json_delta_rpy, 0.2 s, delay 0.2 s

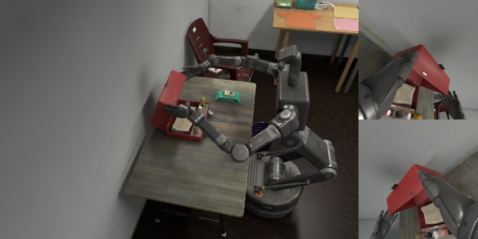R 684 -139 1036, 22 97 -9, 89 -24 -38, 30, tips 55 104 74, 27 143 98, 4 153 102, -18 144 98, -40 123 85. L 684 136 1036, 22 -97 -10, -89 -24 38, 30, tips 56 -104 75, 27 -143 97, 4 -154 101, -18 -145 97, -39 -121 88. Base. Camera 315 1461 2257, 20 -68 -71, -97 -24 -4

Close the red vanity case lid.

{"right": {"position": {"x": -12.8, "y": -0.3, "z": -2.4}, "rotation": {"roll": 0.0, "pitch": 0.5, "yaw": -0.1}, "grip": 0.15, "index": {"index_x": 0.7, "index_y": 2.2, "index_z": -2.1}}, "left": {"position": {"x": -13.1, "y": -0.6, "z": -1.5}, "rotation": {"roll": 0.0, "pitch": 0.2, "yaw": 0.0}, "grip": 0.16, "index": {"index_x": 1.0, "index_y": -0.5, "index_z": -0.7}, "little": {"little_x": -0.6, "little_y": 0.0, "little_z": 0.0}}}
